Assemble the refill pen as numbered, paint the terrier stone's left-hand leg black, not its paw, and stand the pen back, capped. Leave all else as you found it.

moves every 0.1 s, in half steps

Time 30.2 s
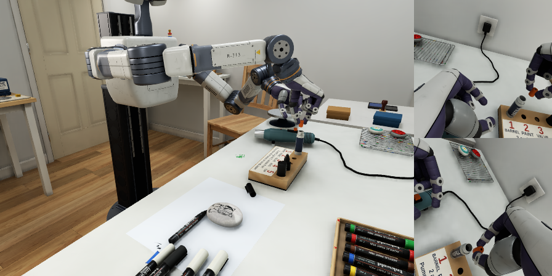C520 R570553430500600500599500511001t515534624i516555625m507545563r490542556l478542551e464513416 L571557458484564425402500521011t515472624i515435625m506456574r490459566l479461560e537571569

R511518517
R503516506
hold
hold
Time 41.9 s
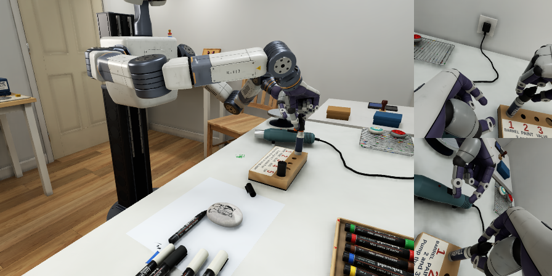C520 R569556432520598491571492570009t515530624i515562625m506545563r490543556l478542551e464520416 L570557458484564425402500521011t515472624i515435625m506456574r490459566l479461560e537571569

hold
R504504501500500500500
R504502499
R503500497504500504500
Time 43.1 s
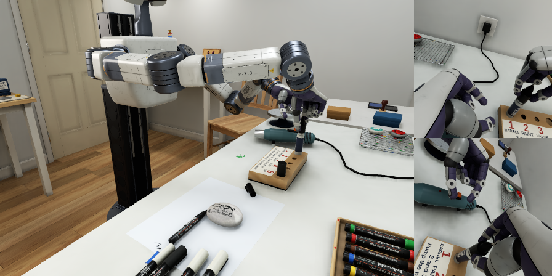C520 R570558431503600502572496569009t515530624i515562625m506545563r490543556l478542551e474518426 L571557458484564425402500521011t515472624i515435625m506456574r490459566l479461560e537571569

hold
hold
hold
hold
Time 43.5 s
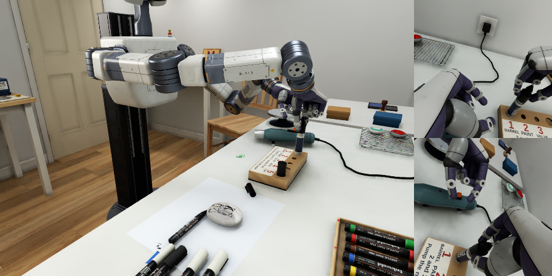C520 R570558431503600502572496569009t515530624i515562625m506545563r490543556l478542551e475518427 L570557458484564425402500521011t515472624i515435625m506456574r490459566l479461560e537571569

R500502500t500507499 L493506490493482499500t500507500i500492500
Rt500506499i501493498m500500501r500500501l500499501 L483510480484464498500
R500504500i501494498 L473514470477452497500t500506500
Rm500500502 L475510469476450496500e435550446
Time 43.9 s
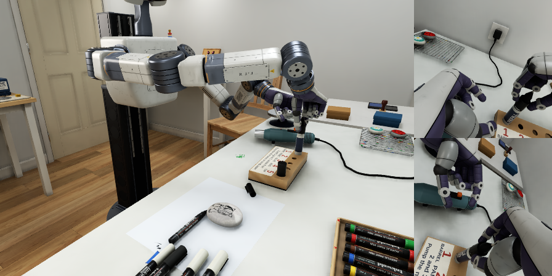C520 R570558431503600502572496569009t515529624i515562625m506545564r490543557l478541552e475518427 L569558455498558419400502503021t515478625i515428625m506456574r490459566l479461560e531577564

Rt501506499i501495499r500500501l501500501 L475512469477450494500e449534449
Rt501507498i501493498 L475510469476450496500e468514453
Rt501508498i501492498 L476512470476450496500e475506449
Ri501491498m500500499r500500499l500500499 L479512467476450496500e462508436
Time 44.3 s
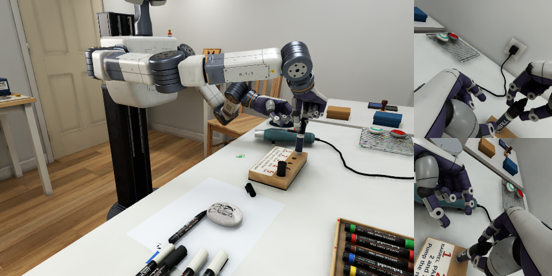C520 R570558431503600502572496569009t515530624i516562625m506545565r490542558l479541553e475518427 L565560449530543415405502468022t515479625i515427625m506456574r490459566l479461560e523581555

L488520459479454496500e452508426
L498528449483462497500
L513532445490478499500
Rt500504499i501495498 L523532446496490499500
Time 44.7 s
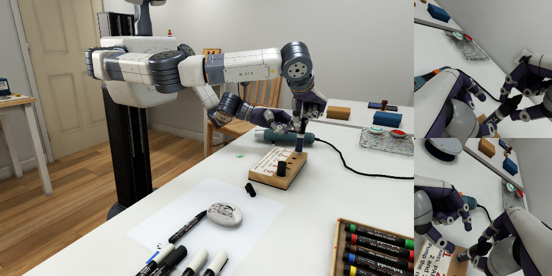C520 R570558431503600502572496569009t515530624i516562626m507545564r490542557l478541552e475518427 L566565439548535420414500449022t515479625i515427625m506456574r490459566l479461560e515582542

Rt500506499i501494498m500500501l500500501 L524528456e510478473
Rt500507499i501492498 L520522469t500494500i499505500e523474483
Rt500505499i500495499r500500501 L514512477e523478489
Rt500506498i500494498m500500501 L510508485t500494500i500505500e510486490
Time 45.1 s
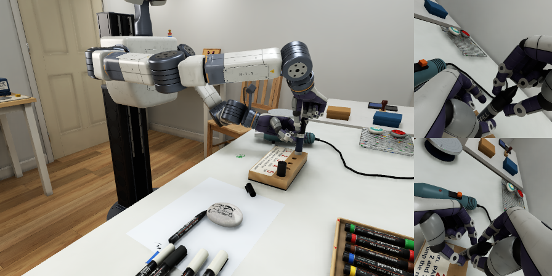C520 R570558431503600502572496569009t515529624i515562625m507545565r490542558l478541552e475518427 L569569434549534420415500448015t515474625i515431626m506456574r490459566l479461560e518578537

Rt500507498i501492498 L504506490t500495500i500506500
Rt500508498m500500499r499500499 Lt500495500i500506500
Rl501500499 L501500499t500495500i500506500
Lt500501500i501506500
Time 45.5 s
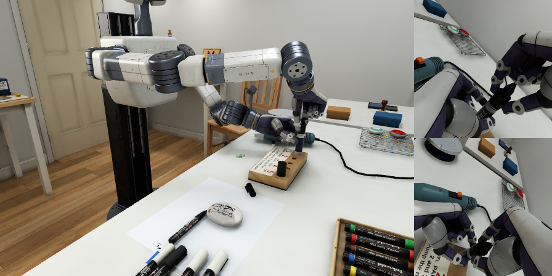C520 R570558431503600502572496569009t515530624i515562626m507545564r490542557l478541552e475518427 L570569433549534420414500448009t515471625i515437626m506456574r490459566l479461560e518577536

Li501506500
Lt501494498i501504498r500500499
L500500500t501487497i501507497m500500498r500500497l500500498
L500500500t501484496i501510496m500500497l501500497
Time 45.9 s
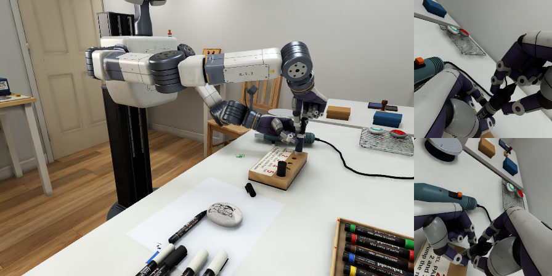C520 R570558431503600502572496569009t515530624i515562626m507545564r490542557l479541552e475518427 L570569433549535420414500448008t515471624i516439625m506456573r490459564l478461559e518577536

Lm500500497r500500497
Lm500500497r500500497l501499497
Lt502487497m500500497
R499502499500516500500t501510497i502489496r500501499 Lm500500497r500500497l500500498
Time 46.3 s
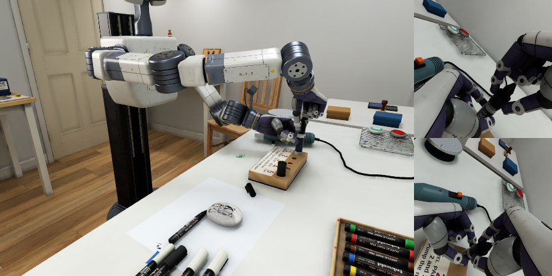C520 R570558431503600502573496569009t515530624i515562626m507545564r490542557l479541552e475518427 L570569433549535420414500448007t515470625i515439625m506456569r490459561l479460555e518577536

R500502497500544500500t501511497i502488496l500501499 Lm500500497r500500497l500500498
R499502499500570500500t501512497i502487496m500501499
R500502500501582499500t501513497i501486496e445480444 Lt501487496m500500497r500499497l500499498
R501502501501588499500t501515496i502484495
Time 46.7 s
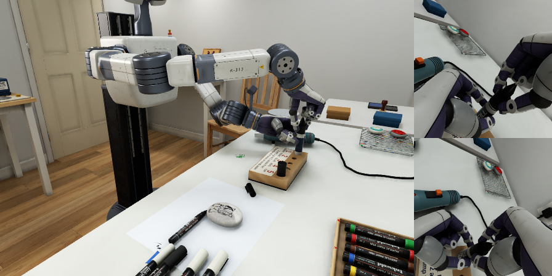C520 R570558431503600501595496532008t515530624i515562625m507545563r490543556l478542551e466518418 L570569433549535420414500448007t515470625i515439625m506456566r491459558l479460553e518577536

R501502501500590500500t502517495i503482494 Lm500500497r499499498l500499498
R500502500500594500500t502516495i503483494e493468496
R501502499500596500500e510494510
R501502499500604500500i502482494 Lm500499498r500498499l500499499
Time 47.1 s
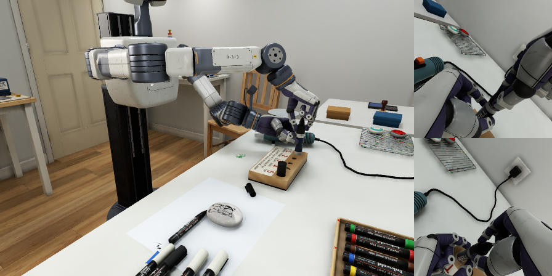C520 R570558431503600499596496473008t515531624i516562625m507546563r490543556l478542551e464512416 L570569433549534420414500448007t515470624i516440625m506456564r490458556l478459551e518577536

R503502497500614500500
R503502497500624500500t501516495
R501502499500628500500
R501502499499624501500
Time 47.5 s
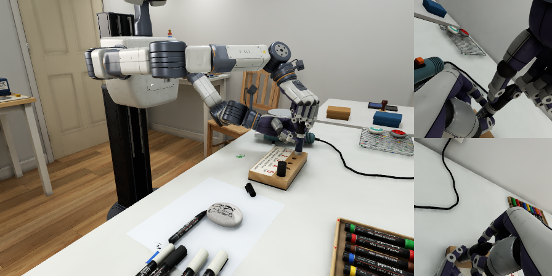C520 R571558431502600497550497414008t516530624i515561625m507546562r490543556l478542551e474511427 L570569432549534420414500448008t515470624i516440625m506455562r490457556l478458551e518577536

R500502500499604501500
R500502500499584501500
R499502499499570501500i503484494
R499502499499554501500t500508498i501492498
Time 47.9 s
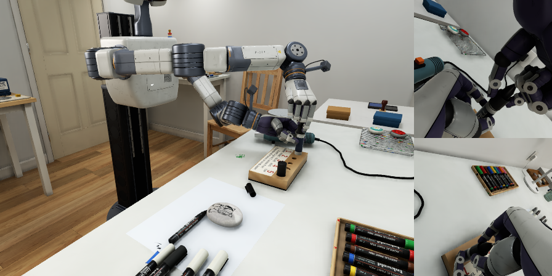C520 R570558430500600496498496400008t516530624i516561625m507546562r490543556l478542551e487512447 L570569432549534420414500448008t515470624i516440625m506455562r490457556l478458551e518577536

R499502501499532501500t500501500i500500501
R500500500t500498500i499502500
Rt500496500i499504500
Rt500495500i500507499m500500502r500499502l500499501
